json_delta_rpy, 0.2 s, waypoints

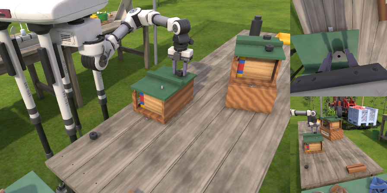R 634 144 173, 0 0 -100, 99 -13 0, 43. Base. Camera 905 -844 672, -36 77 -53, 91 40 -5

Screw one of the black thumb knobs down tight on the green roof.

{"arm": {"position": {"x": 0.3, "y": 0.3, "z": 0.6}, "rotation": {"roll": 0.0, "pitch": 0.0, "yaw": 28.0}, "grip": 0.02}, "base": {"forward": 0.1, "left": -0.6, "turn_left": 0.0}}
